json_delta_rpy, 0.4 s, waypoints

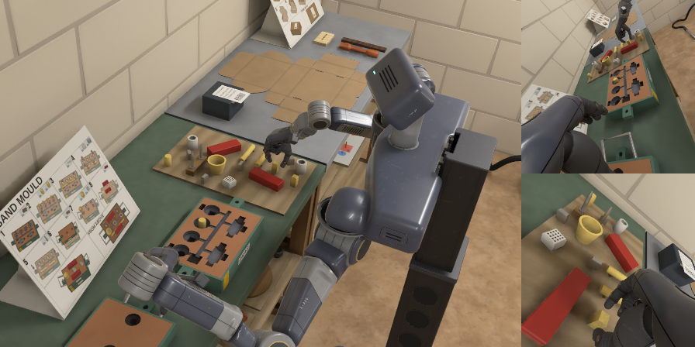R 431 -292 913, 0 0 -100, 100 -9 0, 17, tips 15 24 124, 15 69 125, 6 44 74, -10 40 66, -21 39 59. L 391 422 1063, 6 -16 -98, -34 92 -17, 96, tips 15 12 123, 21 -106 124, 4 -106 125, -13 -107 122, -28 -104 102. Base. Camera -111 1221 2109, 29 -74 -61, -91 -41 7

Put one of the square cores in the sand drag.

{"right": {"position": {"x": 0.1, "y": -0.3, "z": -2.5}, "rotation": {"roll": 0.0, "pitch": -0.1, "yaw": 0.0}, "grip": 0.13, "thumb": {"thumb_x": 0.0, "thumb_y": 4.0, "thumb_z": 0.0}, "index": {"index_x": 0.0, "index_y": -3.5, "index_z": 0.0}, "middle": {"middle_x": -0.1, "middle_y": 0.3, "middle_z": 0.4}, "ring": {"ring_x": 0.0, "ring_y": -0.1, "ring_z": -0.3}, "little": {"little_x": 0.1, "little_y": 0.9, "little_z": -0.3}}, "left": {"position": {"x": -0.1, "y": 0.0, "z": 0.0}}, "base": {"forward": -0.1, "left": 0.0, "turn_left": 0.0}}
